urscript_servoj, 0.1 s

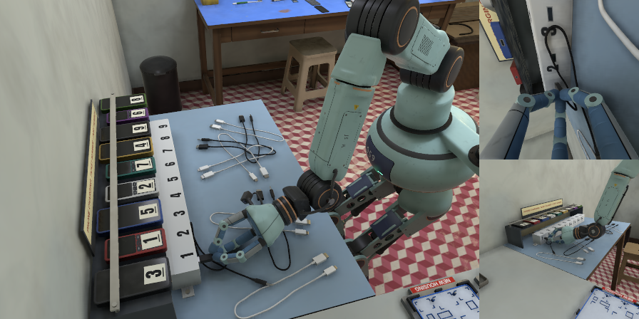R joints -30 44 106 -156 55 22, 606 294 39, 94 18 -30, -35 53 -77, 0, tips 0 -7 146, 8 5 144, -6 6 145. Torso joints 203. Base. Camera 666 722 672, -18 -73 -66, -97 25 0
servoj([-0.5305, 0.7667, 1.8582, -2.7204, 0.9657, 0.3906])
rq_move(254)
set_thumb([0.000, -0.007, 0.146])
set_index([0.008, 0.005, 0.144])
set_middle([-0.006, 0.006, 0.145])
set_torso([0.203])
set_base([0.000, 0.000, 0.0000])

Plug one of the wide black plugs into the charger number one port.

servoj([-0.5215, 0.7823, 1.8221, -2.7245, 0.9532, 0.3861])
rq_move(255)
set_thumb([0.000, -0.005, 0.145])
set_index([-0.001, 0.000, 0.140])
set_middle([0.001, 0.004, 0.142])
